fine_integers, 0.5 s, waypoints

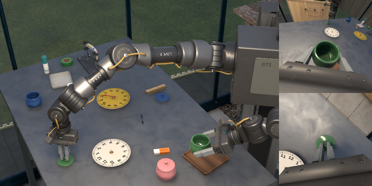R 441 -790 28, 14 0 -99, 0 -100 0, 10. L 440 -285 160, 0 -87 -50, -100 0 0, 73. Camera 1547 -267 1244, -78 -16 -61, -18 98 -3
44133,-79023,2778,31324,-75,2212,1024,44016,-28450,15976,15837,-15840,9147,7276

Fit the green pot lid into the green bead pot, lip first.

44172,-79068,5882,31319,66,2127,0,44041,-28357,15945,15833,-15834,9147,6304
